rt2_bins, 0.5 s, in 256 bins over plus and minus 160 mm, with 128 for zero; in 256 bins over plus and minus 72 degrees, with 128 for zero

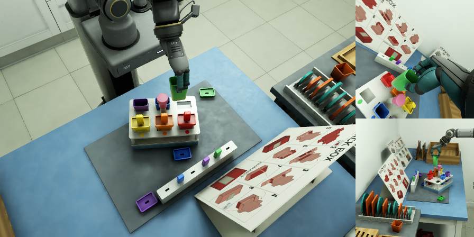R 494 -23 283, 0 0 -100, 95 -32 0, 25, tips 13 21 104, 18 59 105, 3 58 105. Base. Camera 817 -258 785, -40 29 -87, 56 83 2

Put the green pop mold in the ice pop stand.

0 113 152 56 128 128 113 224 128 128 128 128 128 128 128 128 128 128 128 128
